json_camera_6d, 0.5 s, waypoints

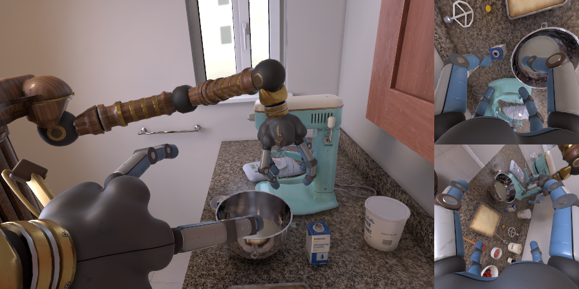R -58 116 337, 33 19 92, 94 -18 -30, 195, tips 0 -110 179, 109 0 179, 0 109 179, -109 0 179. L 208 85 713, 28 91 31, -82 39 -43, 94, tips 0 57 179, 57 0 179, 0 -57 179, -57 0 179. Camera 1586, -10 -92 -38
{"right": {"position": [-0.058, 0.116, 0.337], "rotation": [-0.105, -0.966, 0.238, 0.938, -0.176, -0.298], "gripper": 0.195, "thumb": [0.000, -0.110, 0.179], "index": [0.109, 0.000, 0.179], "middle": [0.000, 0.109, 0.179], "ring": [-0.109, 0.000, 0.179]}, "left": {"position": [0.208, 0.085, 0.713], "rotation": [0.507, 0.131, -0.852, -0.816, 0.390, -0.426], "gripper": 0.094, "thumb": [0.000, 0.057, 0.179], "index": [0.057, 0.000, 0.179], "middle": [0.000, -0.057, 0.179], "ring": [-0.057, 0.000, 0.179]}}

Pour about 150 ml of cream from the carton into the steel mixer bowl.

{"right": {"position": [-0.058, 0.116, 0.337], "rotation": [-0.107, -0.965, 0.238, 0.938, -0.177, -0.298], "gripper": 0.195, "thumb": [0.000, -0.110, 0.179], "index": [0.109, 0.000, 0.179], "middle": [0.000, 0.109, 0.179], "ring": [-0.109, 0.000, 0.179]}, "left": {"position": [0.287, 0.163, 0.721], "rotation": [0.438, 0.227, -0.870, -0.872, 0.342, -0.350], "gripper": 0.095, "thumb": [0.000, 0.057, 0.179], "index": [0.058, 0.000, 0.179], "middle": [0.000, -0.058, 0.179], "ring": [-0.058, 0.000, 0.179]}}
